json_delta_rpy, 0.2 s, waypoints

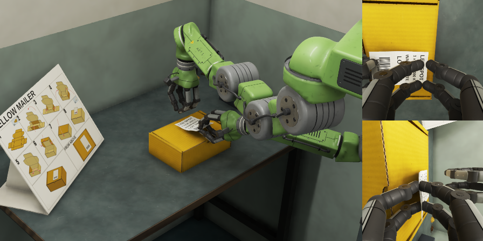R 580 -12 909, 92 13 -37, 38 0 93, 0, tips 18 -10 144, 18 1 142, -18 3 143, -18 -7 143. L 671 -3 943, 4 0 -100, 100 -1 4, 1, tips 19 12 145, 18 -6 145, -18 -8 144, -18 8 145. Base. Camera -513 1202 1876, 61 -62 -50, -70 -72 3

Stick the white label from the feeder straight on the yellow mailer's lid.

{"right": {"position": {"x": -5.7, "y": -0.1, "z": 0.0}, "rotation": {"roll": 0.0, "pitch": -0.1, "yaw": 0.0}, "thumb": {"thumb_x": -0.3, "thumb_y": 16.9, "thumb_z": -9.0}, "index": {"index_x": 0.0, "index_y": -22.8, "index_z": -15.3}, "middle": {"middle_x": 0.0, "middle_y": -26.4, "middle_z": -18.2}, "ring": {"ring_x": 1.0, "ring_y": 26.9, "ring_z": -16.3}}, "left": {"position": {"x": 0.0, "y": 0.0, "z": -20.0}, "rotation": {"roll": 0.1, "pitch": 0.1, "yaw": 0.0}, "grip": 0.00, "thumb": {"thumb_x": 0.0, "thumb_y": -17.8, "thumb_z": -8.6}, "index": {"index_x": 0.0, "index_y": 23.2, "index_z": -14.6}, "middle": {"middle_x": 0.0, "middle_y": 24.1, "middle_z": -14.5}, "ring": {"ring_x": 0.0, "ring_y": -24.1, "ring_z": -14.6}}, "base": {"forward": -0.4, "left": -0.2, "turn_left": 0.0}}
